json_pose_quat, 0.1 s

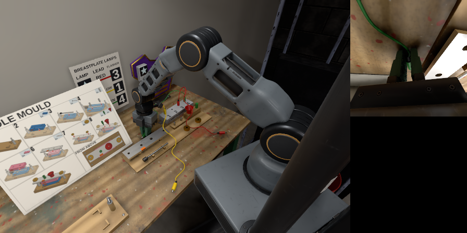R 512 247 18, -8 9 -99, -78 -62 1, 12. Base. Camera -120 401 618, 70 -34 -63, -45 -89 -2
{"arm": {"position": [0.512, 0.247, 0.018], "rotation": [0.022, -0.899, 0.434, 0.054], "gripper": 0.012}, "base": [0.000, 0.000, 0.000]}

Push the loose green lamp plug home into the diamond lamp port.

{"arm": {"position": [0.512, 0.245, 0.044], "rotation": [0.030, -0.888, 0.457, 0.037], "gripper": 0.000}}
